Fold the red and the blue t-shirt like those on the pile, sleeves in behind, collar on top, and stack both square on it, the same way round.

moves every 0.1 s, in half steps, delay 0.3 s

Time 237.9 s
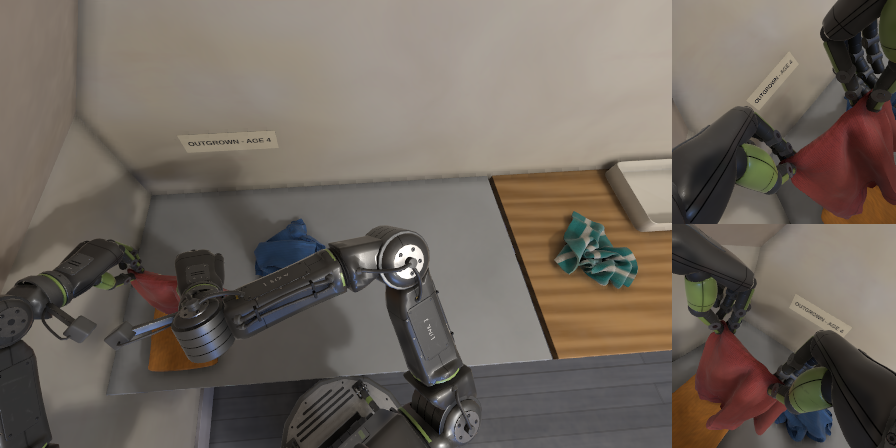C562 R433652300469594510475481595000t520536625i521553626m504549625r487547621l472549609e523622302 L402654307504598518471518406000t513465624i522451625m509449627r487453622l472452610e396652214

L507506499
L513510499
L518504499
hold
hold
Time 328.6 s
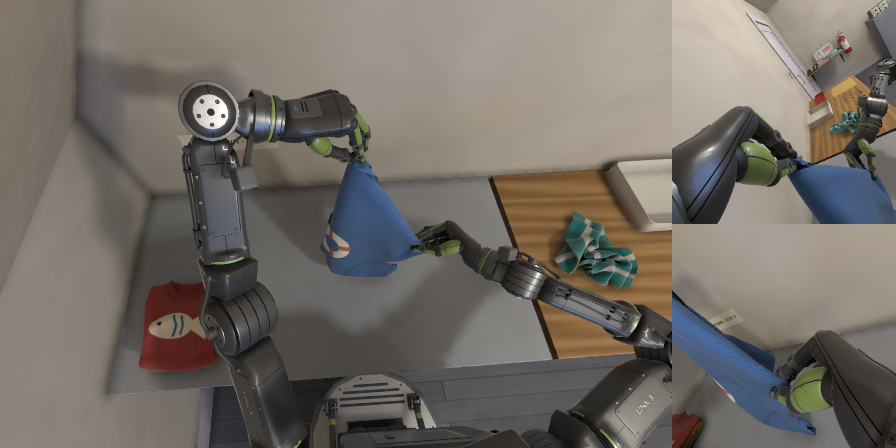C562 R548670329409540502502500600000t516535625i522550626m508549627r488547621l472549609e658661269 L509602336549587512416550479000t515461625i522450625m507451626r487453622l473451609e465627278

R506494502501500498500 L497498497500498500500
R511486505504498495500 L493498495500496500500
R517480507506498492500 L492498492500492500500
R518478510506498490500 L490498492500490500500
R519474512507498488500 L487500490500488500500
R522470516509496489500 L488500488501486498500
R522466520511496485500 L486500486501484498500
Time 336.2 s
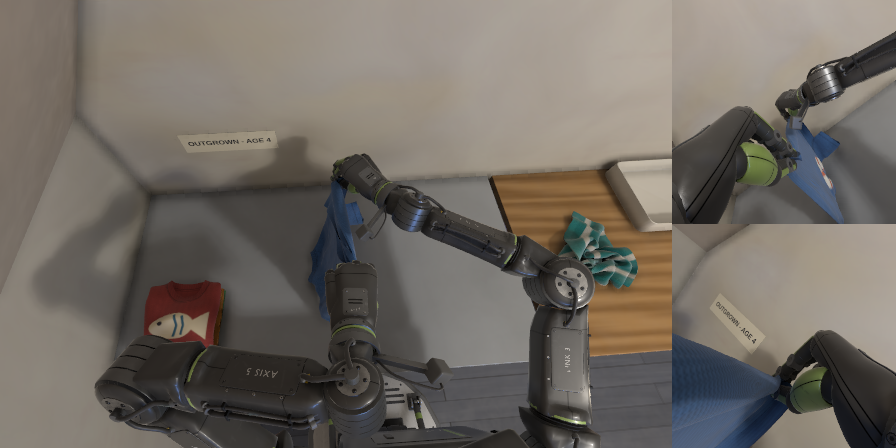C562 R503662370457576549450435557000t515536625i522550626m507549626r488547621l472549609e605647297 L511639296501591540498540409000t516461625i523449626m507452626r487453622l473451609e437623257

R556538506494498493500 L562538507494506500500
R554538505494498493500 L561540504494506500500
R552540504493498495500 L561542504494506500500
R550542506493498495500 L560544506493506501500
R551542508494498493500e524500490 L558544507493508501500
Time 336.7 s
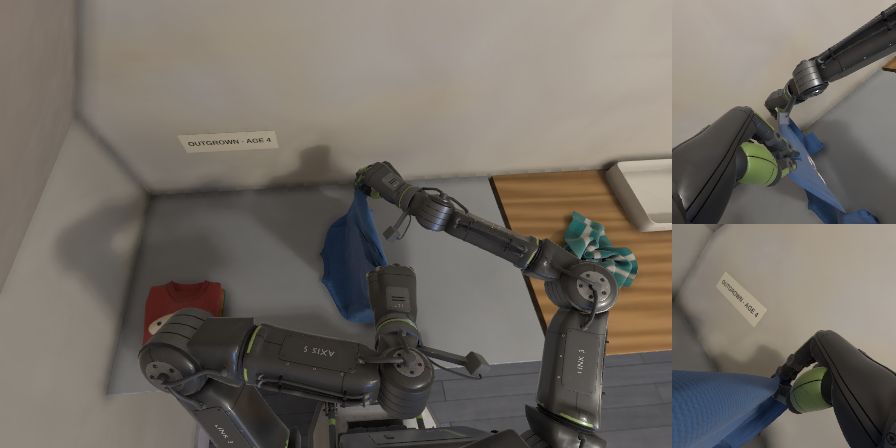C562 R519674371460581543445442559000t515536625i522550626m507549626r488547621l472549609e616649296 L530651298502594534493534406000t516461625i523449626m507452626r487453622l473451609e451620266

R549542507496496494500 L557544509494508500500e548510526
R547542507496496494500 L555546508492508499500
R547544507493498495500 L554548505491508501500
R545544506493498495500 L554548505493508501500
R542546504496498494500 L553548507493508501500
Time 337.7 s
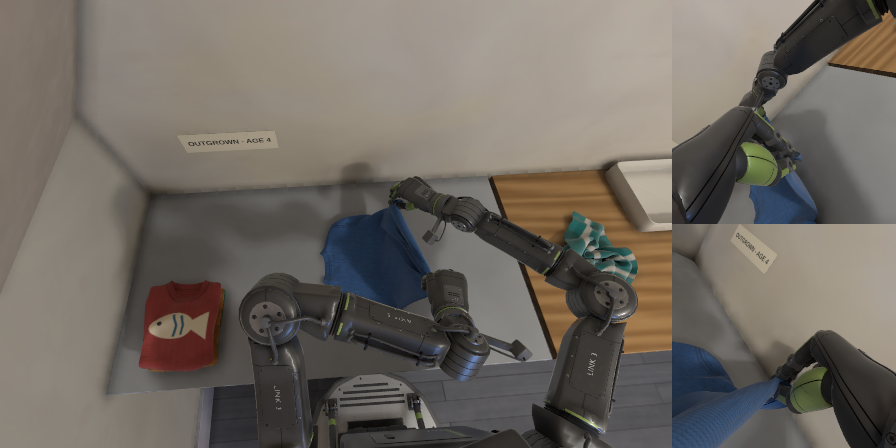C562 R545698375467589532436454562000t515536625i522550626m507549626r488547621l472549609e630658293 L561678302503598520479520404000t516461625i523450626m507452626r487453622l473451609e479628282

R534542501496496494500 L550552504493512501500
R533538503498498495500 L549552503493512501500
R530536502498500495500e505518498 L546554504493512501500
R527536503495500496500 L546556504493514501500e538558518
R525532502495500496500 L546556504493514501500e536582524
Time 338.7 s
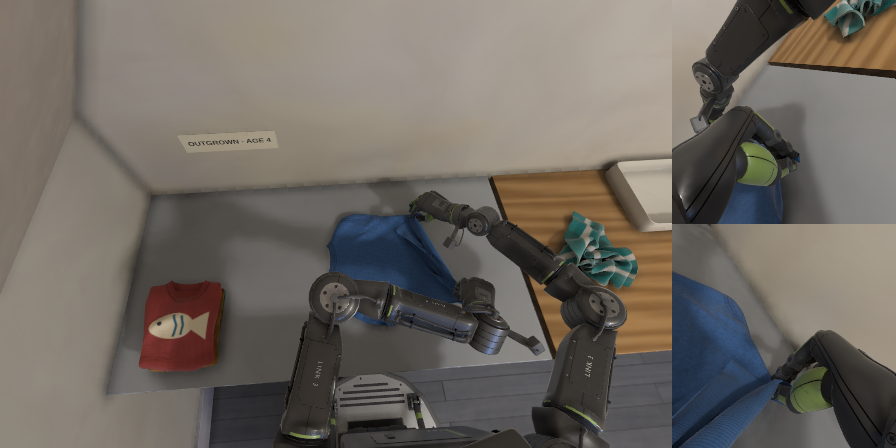C562 R564721376474594524431465563000t515536625i522550626m507549626r488547621l472549609e637674290 L588709304502600505458505409000t515461625i523450626m507451626r487453622l473451609e501653292

R515492500497500497500 L525530502497510501500e522552498
R513490499497500497500 L521526502497508501500
R511490500 L515520500
R506490500 L511512500500502500500
R503494499501500498500 L505506498500502500500
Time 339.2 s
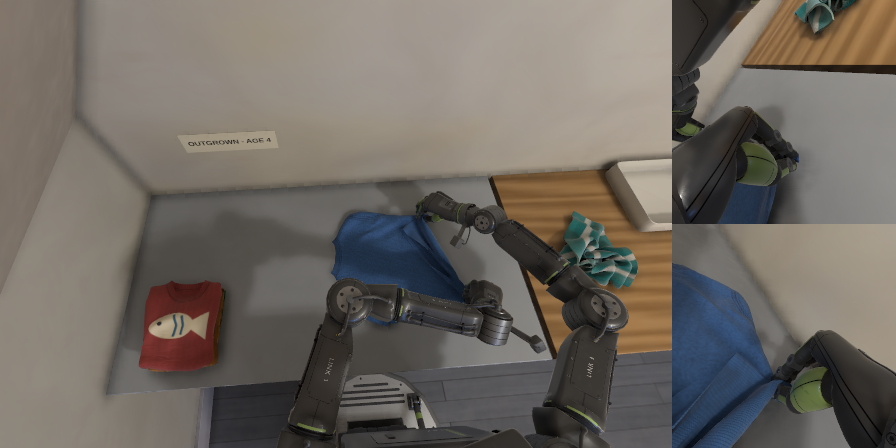C562 R570723377477595521430469564000t515536625i522550626m507549626r488547621l472549609e638675289 L597720304500600501449501414000t515460625i523450626m507451626r487453622l473451609e508668293

hold
hold
hold
hold
hold
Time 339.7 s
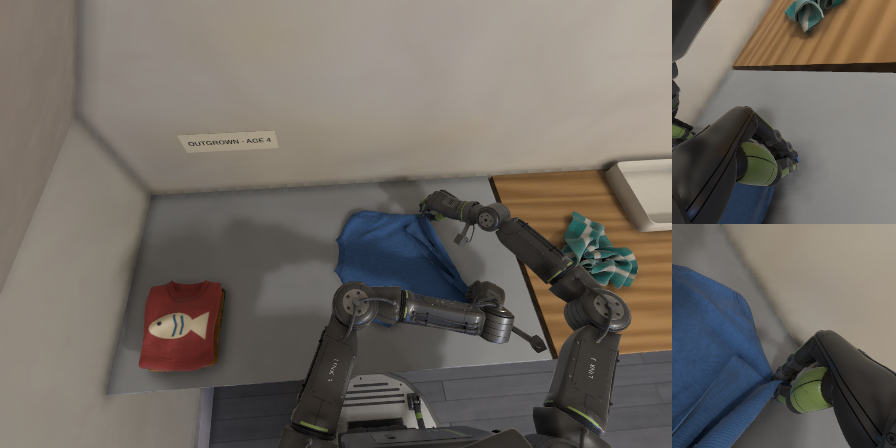C562 R572722377478596520429470564000t515536625i522550625m507549626r488547621l472549609e638674289 L600724305499600500446500416000t515460625i523450626m507451626r487453622l473451609e510671292

hold
R499500497497502497500 L499500497
R499502497494502493500 L499504497
R498504499493500491500 L499506497
R498506499491500490500 L498506499
R498504499491500490500 L498506499499500497500
R499502497492500492500 L498506499e500520500
L497502497
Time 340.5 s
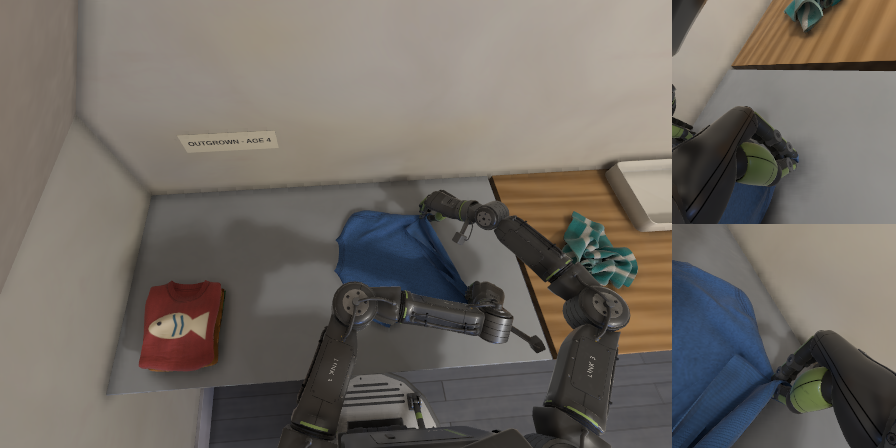C562 R572723377482597517429476566000t515536625i522550625m507549626r488547621l472549609e637673290 L600725305499600500447500415000t515460625i523450626m507451626r487453622l473451609e510672292

hold
L499498497
hold
hold
hold
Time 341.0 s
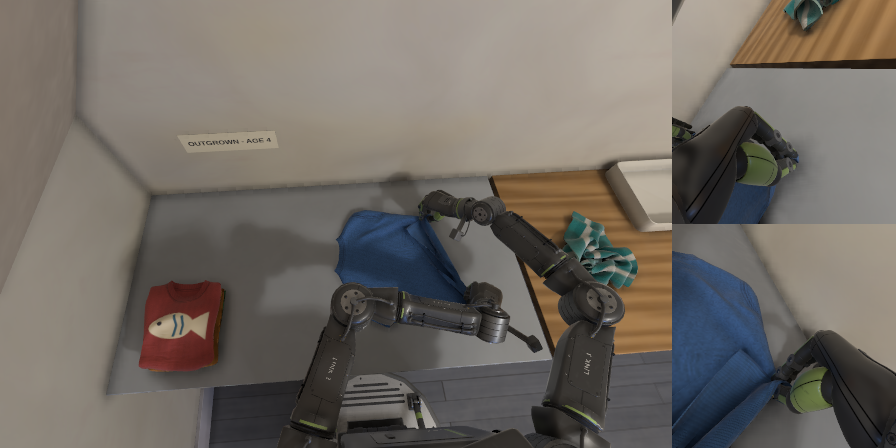C562 R573724376487598511428483567000t515536625i522550625m507549626r488547621l472549609e634671292 L600726305501600499447500415000t515460625i523450626m507451626r487453622l473451609e509674292

hold
R496498500
L498496499
hold
R499496497
L499498497
Rt504533485i497484493m497490494r500502501l500502501
Rt501514494i499501500m497503498r499512502l498511501
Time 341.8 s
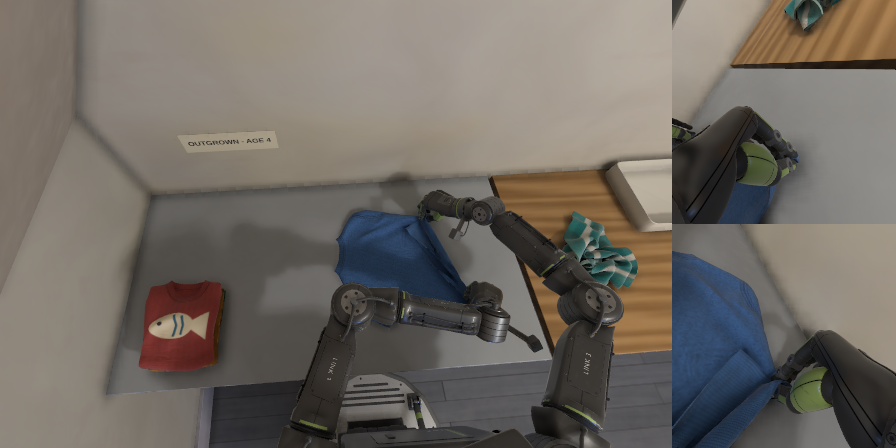C562 R572724377487598511428483567000t515536625i522550625m507549626r488547621l472549609e634671292 L600726305500600499447500415000t515460625i523450626m507451626r487453622l473451609e509674292

R498496499499500497500t500493499i500515501m498516499r499522501l499522501
Rt501484500i500522500m500521501r500523500l500524500
R499494497499500497500t502480500i499523498m501517499r501516499l502515499
R502496496499500497500i499514498m500512499l502507499
R501494498499500497500t500495500i499505500m501505499
R501496498499500497500
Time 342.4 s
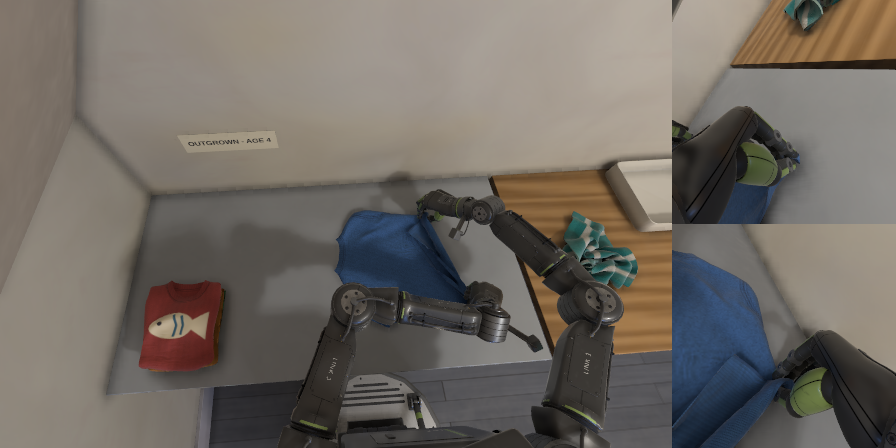C562 R572724377488599511427484567014t515532624i522560627m504562626r487566622l470568611e633671292 L600726305500600499447500416000t515460625i523450626m507451626r487453622l473451609e510674292

R499496497t500502501
R499496497i500499500
Rt500501500
hold
hold
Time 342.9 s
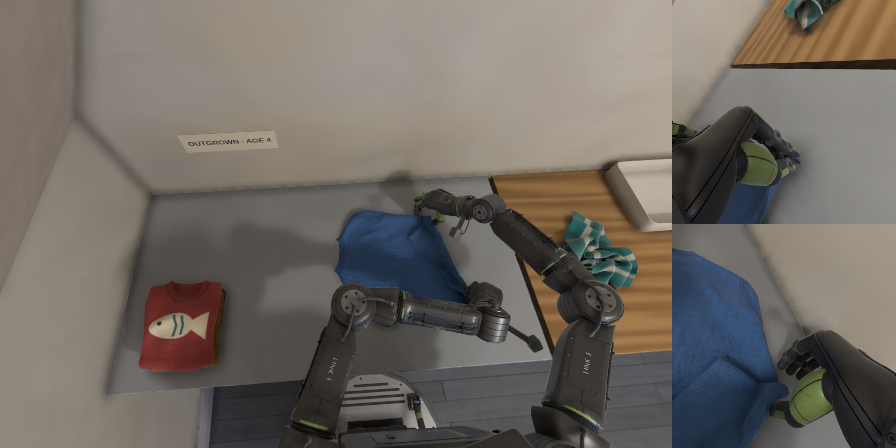C562 R573723377490599510427486567039t515520625i521574626m504573625r488573622l472575610e633670292 L600726305500600499446500416000t515460625i523450626m507451626r487453622l473451609e510674292

R498482499497500497500
R496464498494502493500
R493452495493506491500
R490450492489508489500
R479454487488508488500
R466462482488508488500
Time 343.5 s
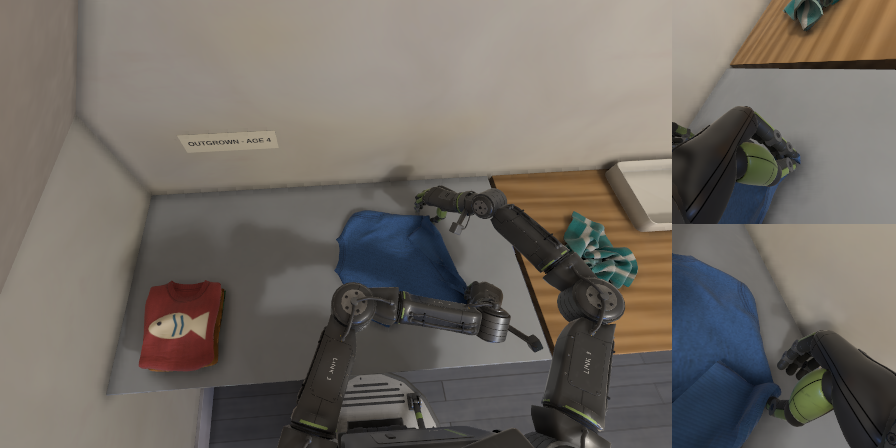C562 R573719376493599507428490568038t515520624i521573625m504573625r488573622l472575610e632668293 L600726305500600499447500415000t515460625i523450626m507451626r487453622l473451609e510674292

R463470480489508489500
R467478480493508491500e472468506
R479490487496504494500
hold
R499498497
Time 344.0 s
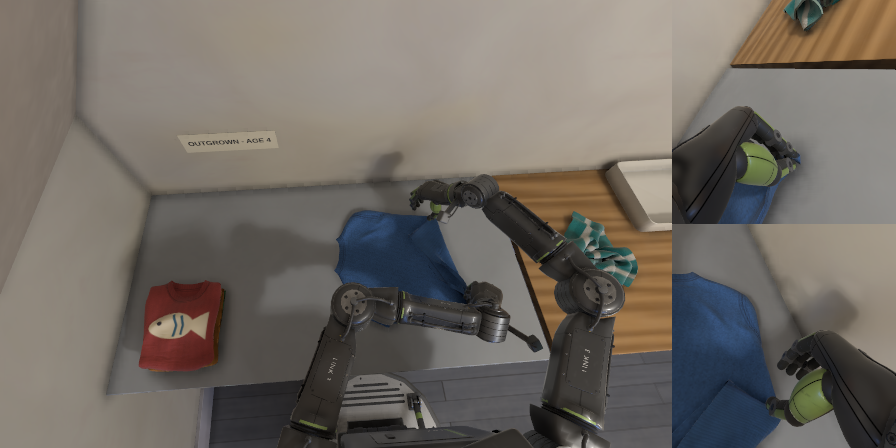C562 R566709372503600497433504574038t515520624i521573625m504573625r488573622l472575610e625658295 L600726305500600499447500415000t515460625i523450626m507451626r487453622l473451609e510674292

hold
hold
hold
R496504494500502500500
R493514491500504500500
R493524486502508501500
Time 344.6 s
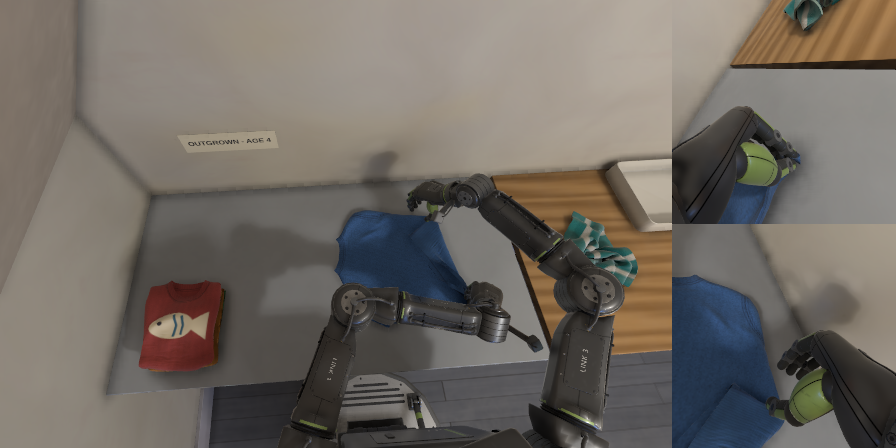C562 R565708371504600495433506574038t515520624i521573625m504573625r488573622l472575610e623656295 L600726305500600499447500416000t515460625i523450626m507451626r487453622l473451609e510675292

R491528485502510501500
R492530484502508501500
R491530485500508500500
R493524486500508500500
R492518488500506500500
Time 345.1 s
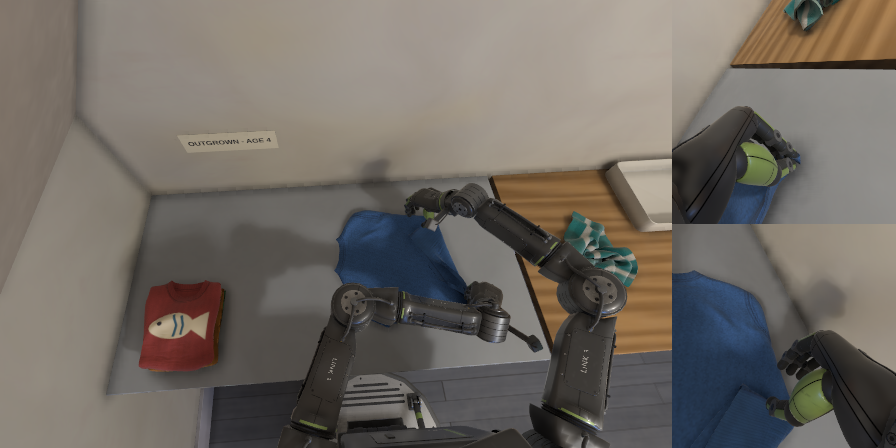C562 R563714369503600496438505578038t515520624i521573625m504573625r488573622l472575610e624656295 L600726305500600499447500415000t515460625i523450626m507451626r487453622l473451609e510675292

hold
hold
R499498497
hold
Rt500501500i500499500r500499500l500499500
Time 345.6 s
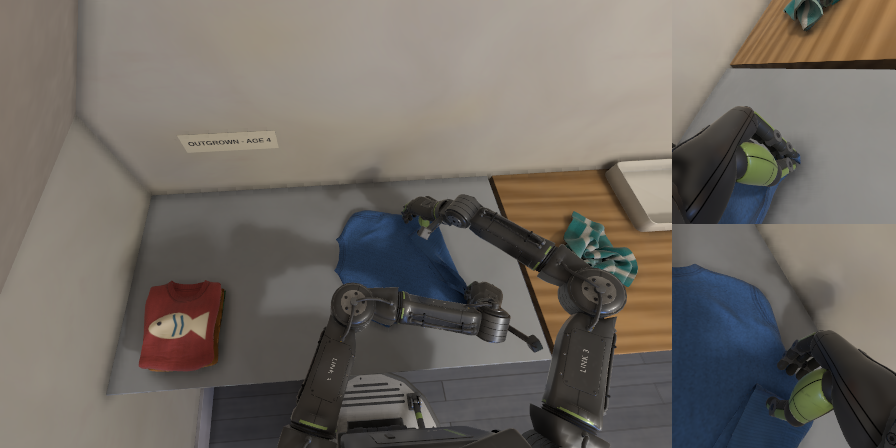C562 R562720367503600496442505581038t515520624i521573625m504573625r488573622l472575610e625657295 L600726305500600499447500415000t515460625i523450626m507451626r487453622l473451609e510675292

R502504496t500506499i500497499m500499500
R502512494500498500500t500501500i500499500m500501500
R504520491500496500500t500507499i500496500m500498500e508506497
R504522491502496501500t500498500i500500501
R504520491
R504516491500498500500i500502500
R502508494
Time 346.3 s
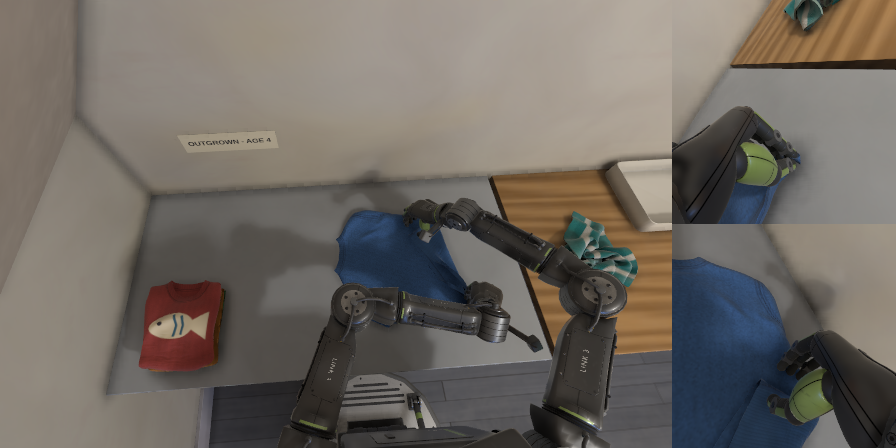C562 R563723365503600496440505580032t515525624i521570625m504573625r488573622l472574610e626658294 L600726305500600499447500415000t515460625i523450626m507451626r487453622l473451609e510675292

R499502497
hold
hold
R500496496t500504500i500495500m500496500r500495500l500496500
hold
R502496496i500495500m500496500r500495500l500496500
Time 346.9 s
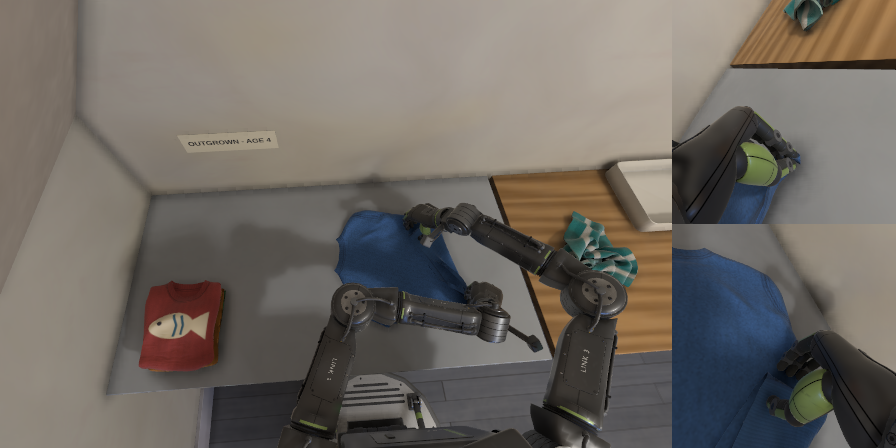C562 R564726365503600496439505579035t515522624i521572625m504571625r488573622l472574610e628660294 L600726305500600499447500416000t515460625i523450626m507451626r487453622l473451609e510675292

R502498496t500503500i500494500m500496500r500495500l500495500
R502498494t500503500i500495500m500496500r500495500l500495500
R500498494i500494500m500496500r500495500l500494500
R500496494t499503500i500494499m499496500r500495500l500494500
Rt499503500i500494499m499496500r500495500l500494500
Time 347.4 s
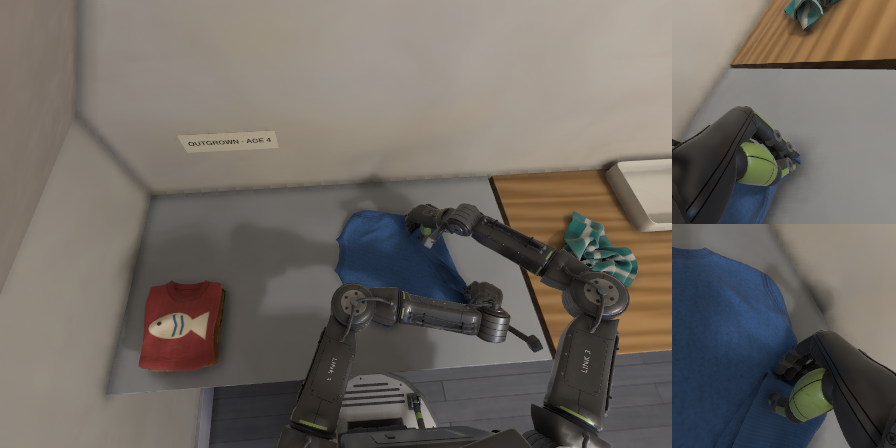C562 R564726364503600496439505579024t516526624i521565626m504566625r488566622l472568610e628660294 L600726305500600499447500415000t515460625i523450626m507451626r487453622l473451609e510675292

R502498496t500504500i500495500m500496500r500495500l500494500
R502498494t500504500m500495500r500495500l500494500
Rt500504500i500496500m500495500r500495500l500494500
R500496496t500504500i500495500m500495500r500494500l501494499
Rt500504500i500495500m500495500r500494500l501493499
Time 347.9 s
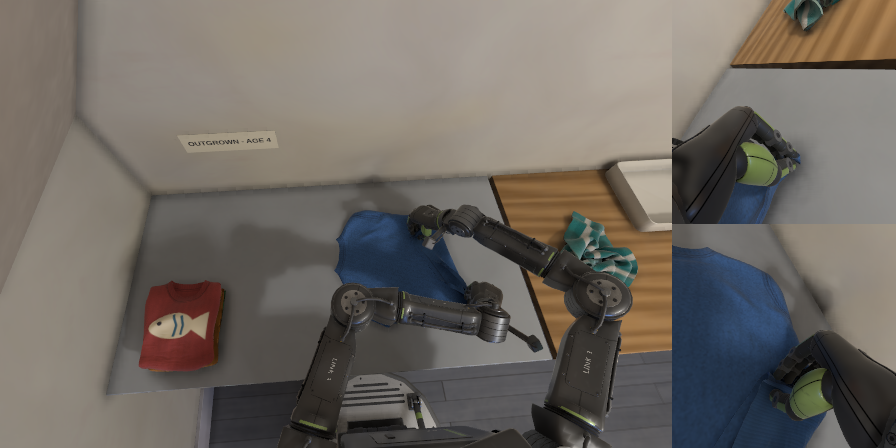C562 R565726363503600496439505579013t515530624i521557625m504560625r488559622l472560610e629659293 L600726305500600499447500415000t515460625i523450626m507451626r487453622l473451609e510675292

Rt500504500i500495500m500495500r500494500
R499498497t500504500i500494499m500495500r500495500
Rt500504500m500495500
Rt500505500m500495500
Rt500506500
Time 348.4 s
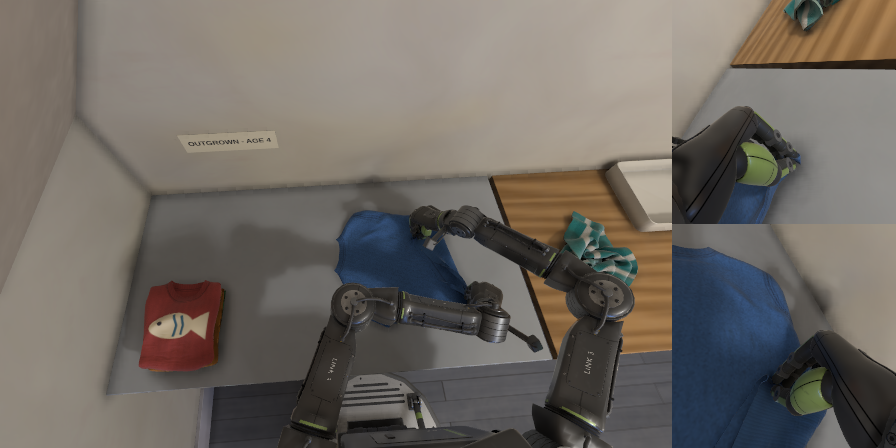C562 R565726363503600496439505579001t515536624i521551626m504553625r488550622l473550609e630659293 L600726305500600499447500415000t515460625i523450626m507451626r487453622l473451609e510675292

Rt500508500
hold
Rt502518493i499493497m501495497
Rt504530486i498487494m501491495
Rt506537480i497483491m502489493
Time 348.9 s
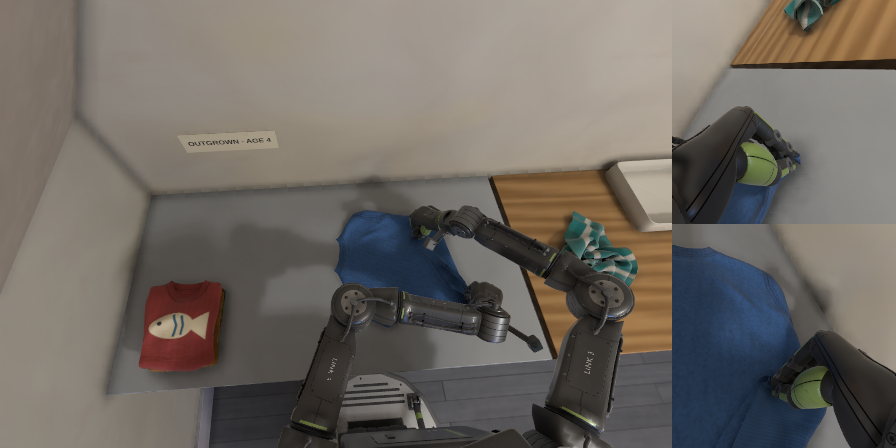C562 R565726363503600496439505579000t514538626i521547624m504548626r488547622l473549609e630659293 L600726305500600499447500415000t515460625i523450626m507451626r487453622l473451609e510675292

Rt506535481
Rt507533482m503489494
hold
Rt507532483
hold
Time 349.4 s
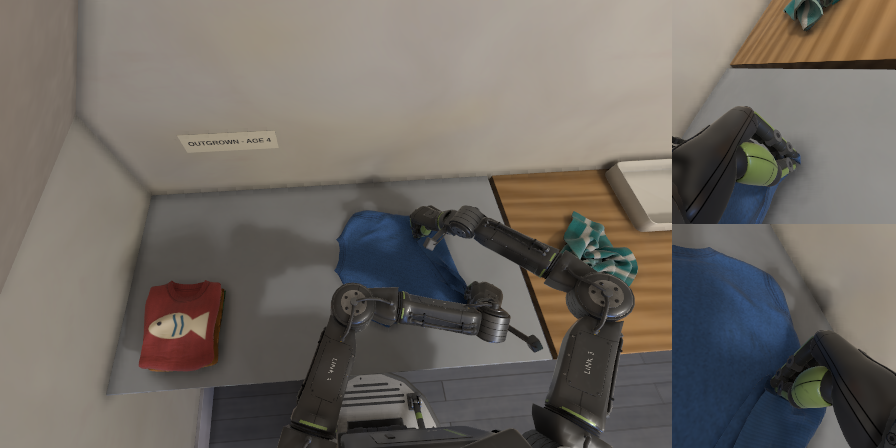C562 R565726363503600496439505579000t512543624i522545624m502549626r488547622l473549609e630659293 L600726305500600499447500415000t515460625i523450626m507451626r487453622l473451609e510675292

R500494500i496482491
R504486502502502501500
R507476503504504502500
R511466505504506502500
R513464505503506503500
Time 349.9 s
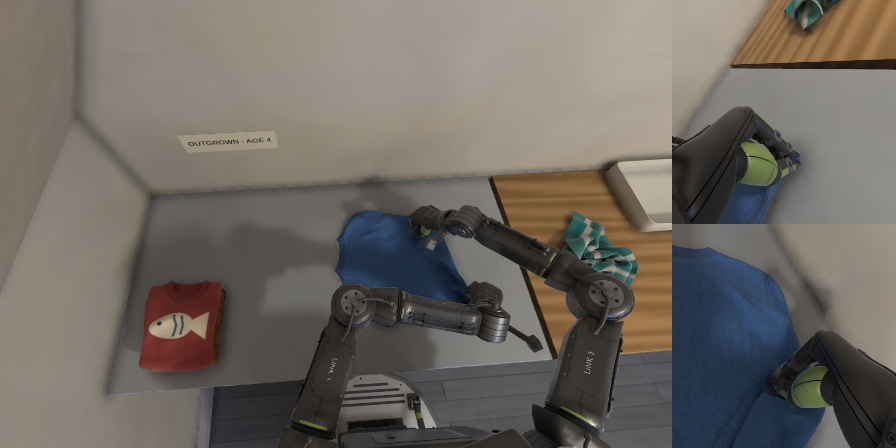C562 R565726363503600496439505579000t515544624i522548625m508551628r488547622l473549609e630659293 L600726305500600499447500415000t515460625i523450626m507451626r487453622l473451609e510675292

R511468505503506503500
R507476503504506502500
R502484501e502488496
hold
hold
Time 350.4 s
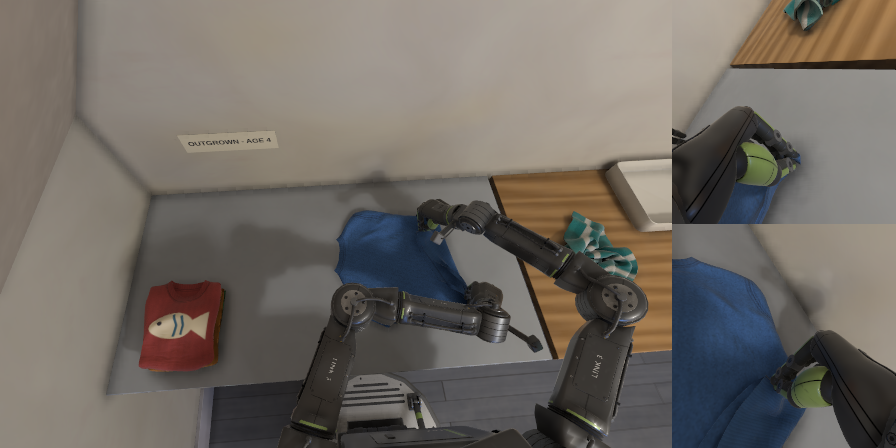C562 R569718365500600499444501583000t515544624i522548625m508551628r488547622l473549609e633657291 L600726305500600499447500416000t515460625i523450626m507451626r487453622l473451609e510675292

hold
hold
R504492500500502500500
R510486502500504500500
R517478507500506500500
R522476509500508500500
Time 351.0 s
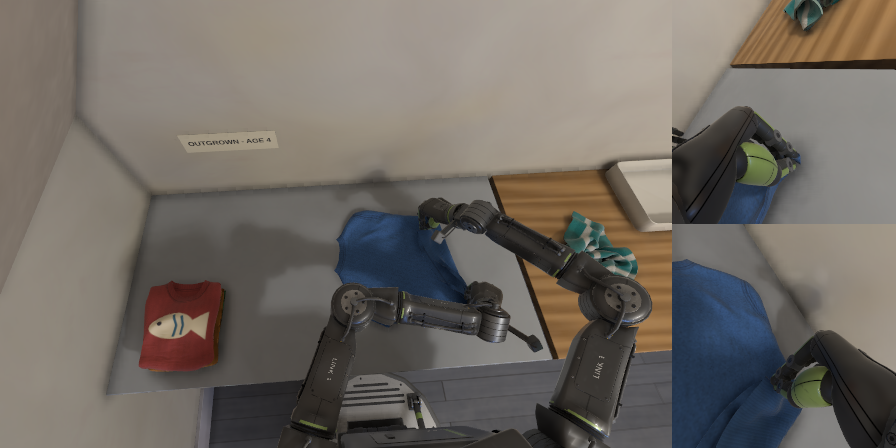C562 R569717365500600500445500583000t515544624i522548625m508551628r488547622l473549609e633655290 L600726305500600499447500415000t515460625i523450626m507451626r487453622l473451609e510675292

R530474510500510500500
R537474511500512500500
R538476512500514500500
R540482512500516500500
R542490513501516498500e508494492
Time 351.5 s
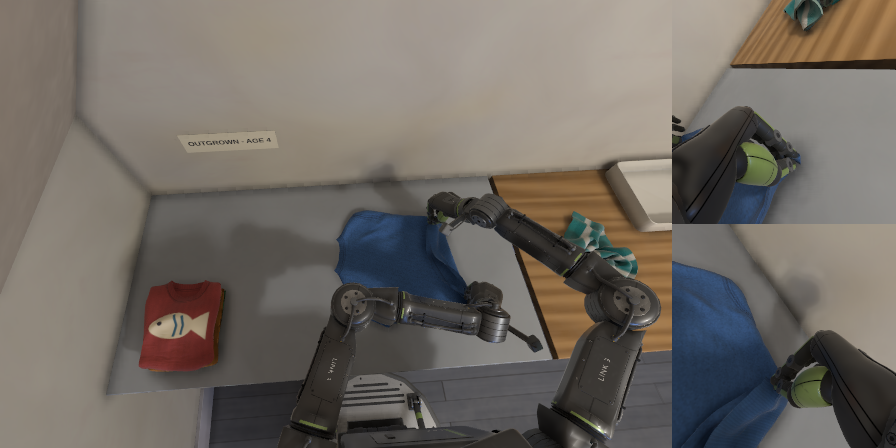C562 R575713367500600500450500587000t515544624i522548625m508551628r488547622l473549609e635654289 L600726305500600499447500415000t515460625i523450626m507451626r487453622l473451609e510675292

R544498514501516498500e508494492
R544504514500518500500
R547510513500518500500
R547516513501518498500
R545518512501518498500
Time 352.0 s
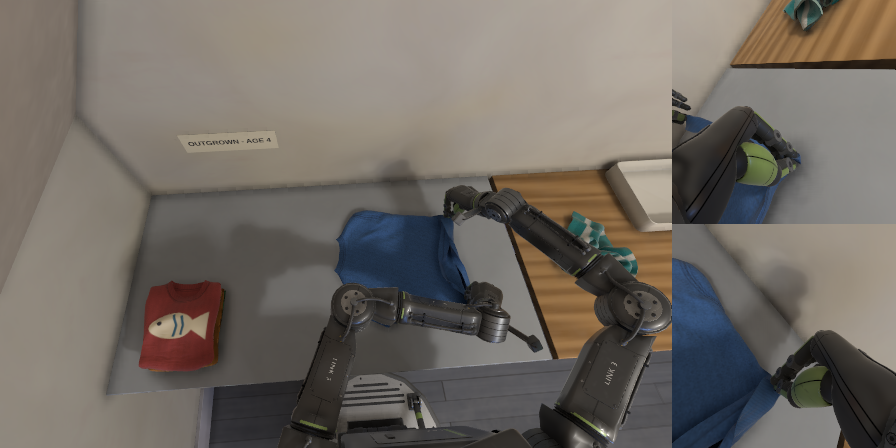C562 R588710371500600500464500593000t515544624i522548625m508551628r488547622l473549609e638652286 L600726305500600499447500415000t515460625i523450626m507451626r487453622l473451609e510675292

R542520509500516500500
R540522508500516500500
R538524507503516499500
R534526508503514499500e503506499
R526524504500512500500
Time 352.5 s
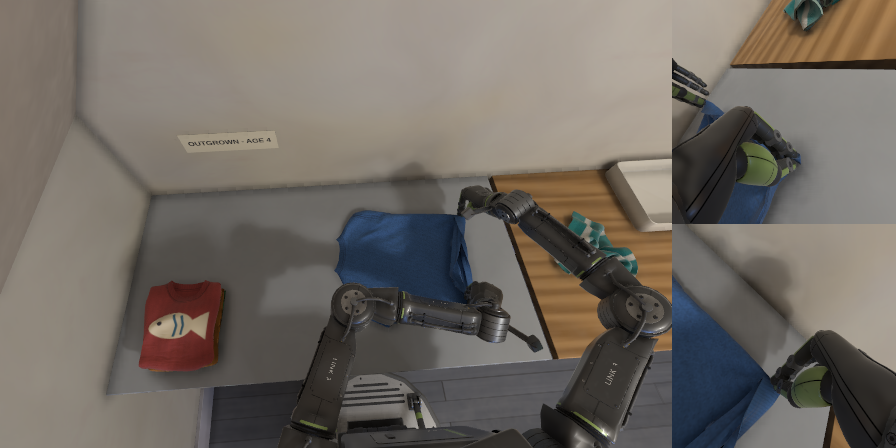C562 R600715375500600499480501598000t515544624i522548625m508551628r488547622l473549609e640655285 L600726305500600499447500415000t515460625i523450626m507451626r487453622l473451609e509675292

R521520502500510500500
R514516502500508500500
R511512500500506500500
hold
hold
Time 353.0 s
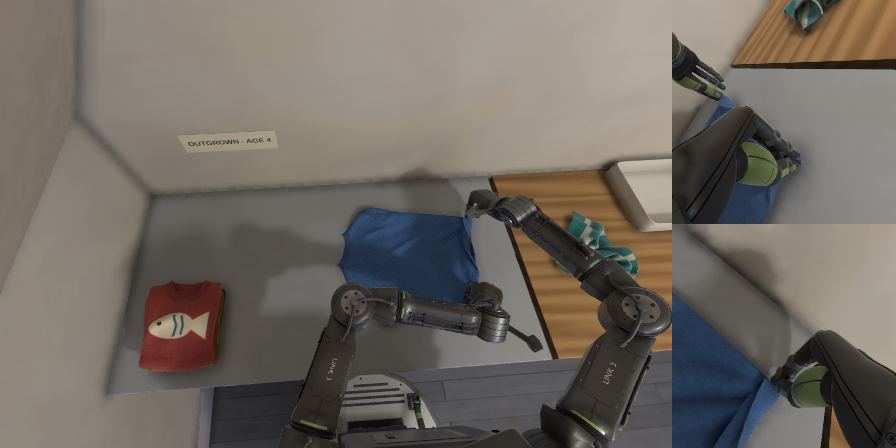C562 R608722377500600500492500600000t514544624i522548625m508551628r488547622l473549609e641657285 L600726305500600499447500415000t515460625i523450626m507451626r487453622l473451609e509675292

hold
Rt502497501i499504501m495499497r500504500l500503500
Rl500504500
Rt503497501
Rt506524489i499488494m500491495
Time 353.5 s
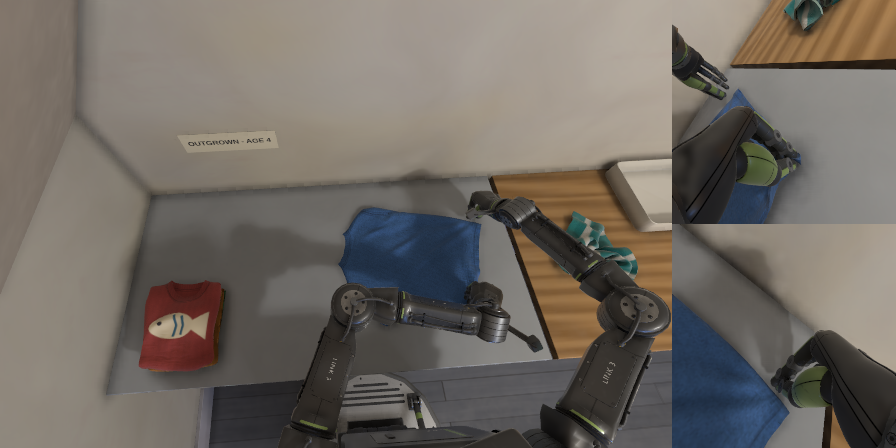C562 R609723377500600500494500600000t513546623i522546624m509552628r488547622l473549609e641657285 L600726305500600499447500415000t515460625i523450626m507451626r487453622l473451609e509675292

Rt506524490
Rt505516494i499492497m501494497
Rt503503499i498499500m500496498
Rt502498500i499501501m500497499
Rt502498500i499500500m500498499
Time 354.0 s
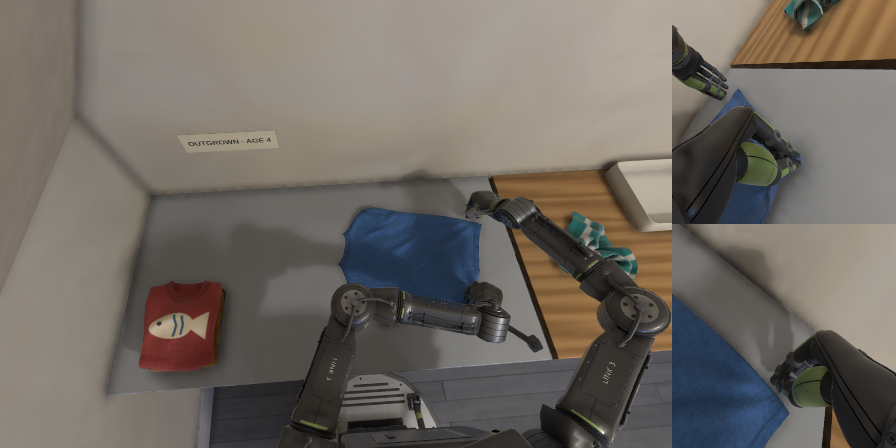C562 R609723377500600500493500600000t513547623i523547624m504552626r488551622l473553609e641657285 L600726305500600499447500415000t515460625i523450626m507451626r487453622l473451609e509675292

Ri500500499m500498499
Rt502500500
hold
hold
Ri501503501
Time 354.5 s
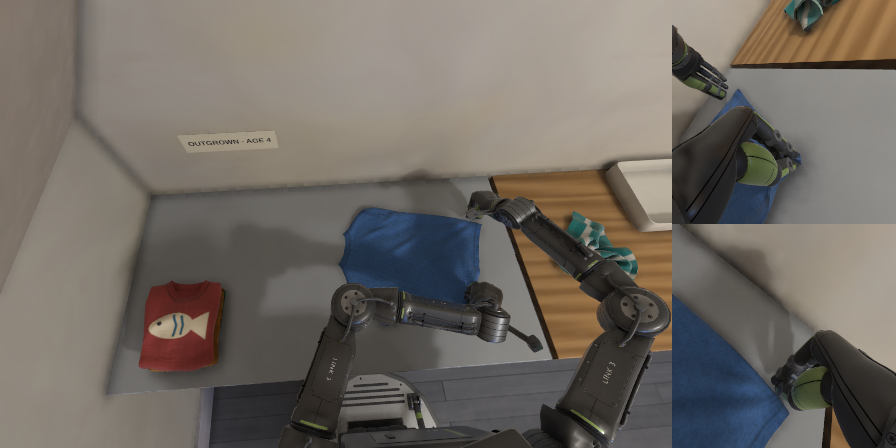C562 R609723377500600500493500600000t512543623i521548625m504552626r488551622l473553609e641657285 L600726305500600499447500415000t515460625i523450626m507451626r487453622l473451609e509675292

Rt502501499
Rm501498499
hold
Rt502502499
Rt501501499i502505501m500499499r500501500l500501501 Lt504467483i496519491m498510494r500499500l499499500
R499494497500502500500t501494501i501510502m500506500r499507500l499507501 L499498497t502483492i498506497m498500497r500492501l497491501
R499492497t501484501i502518502m500517502r499517501l499512501 Lt500507499i499488500m499486500r499482501l498480501
R499488497501504498500t501480501i501521501m500517500r500514500l500512500 L499498497502500501500t500519500i500481500m500482500r500480500l500478500
R500486496501504498500i500516499r501508499l500508500 L499498497t500522501i499481500m500478501r501486499l502485499
R500484496500504500500t501493500i499509498m500505498r501506499l501508499 Lt500516500i499486499m499486499r501492499l502493499
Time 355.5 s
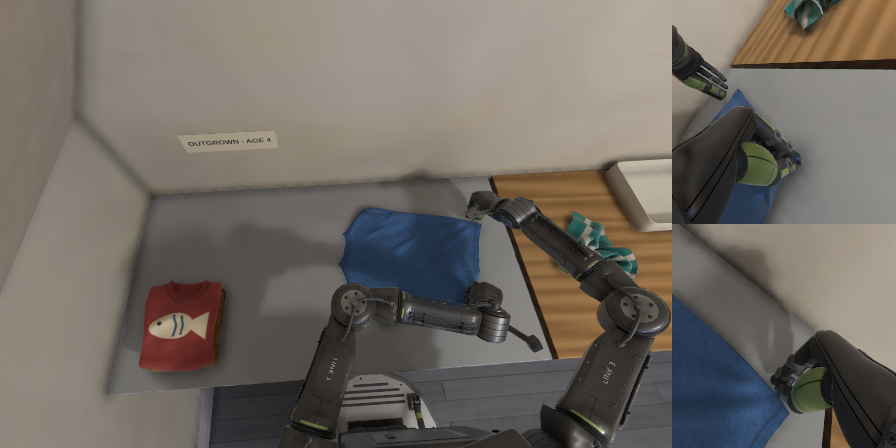C562 R609723377500600500494500600000t512542622i523549625m504551626r488552622l473554609e641657285 L600726305500600499447500415000t515460625i523450626m505451626r487452622l472450609e509675292

R502486496500506500500i498503499l500506499 L499498497t500505500i499494499m499494499r500494500l501496500
R500486496501506498500m500501500 Li500499500r500496500
R500486496501504498500l500502500 L499498497t500499500
R499488497 L499498497t500499500
R499492497500502500500t501501501i499499500
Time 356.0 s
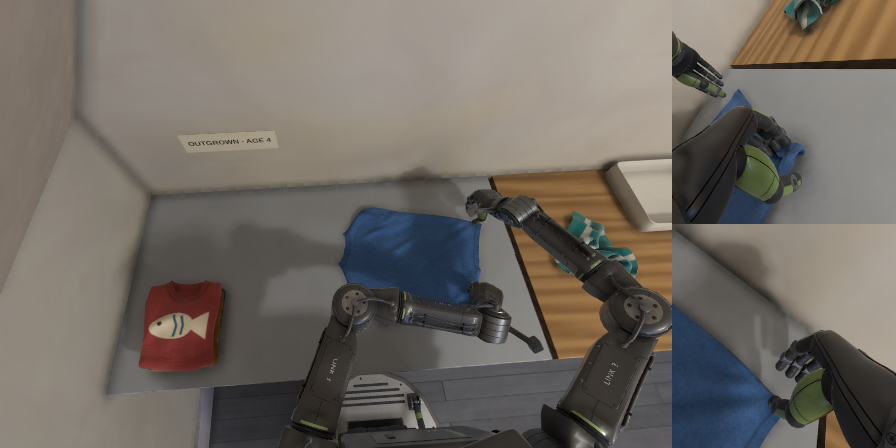C562 R609721376500600500497500600032t514523624i523571626m504569625r488568622l472569609e642656285 L600726305500600500447500415037t515480624i521428625m504428625r488431622l472427609e510675292

L499498497
hold
hold
hold
R499494497 L499486497
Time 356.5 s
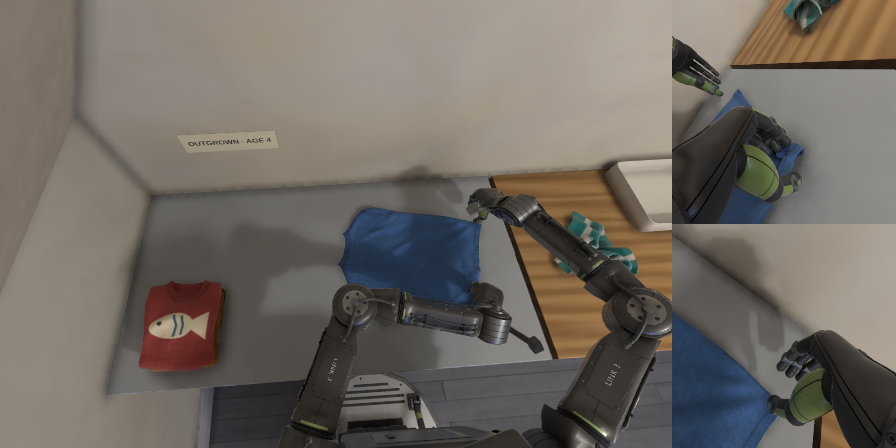C562 R610718376500600500501500600032t515523624i521570626m504570625r488570622l472572609e642655284 L601726304500600500447500415036t515479624i521428626m504428625r488428622l472425610e510675292

R498492495500502500500 L498474499
R499490493500504500500 L496464498502502501500
R499490493500504500500 L494458500
R498490495500504500500 L492456499500500500500
R498492495500504500500 L488460502
R499494493500504500500 L481464509500496500500e490478502
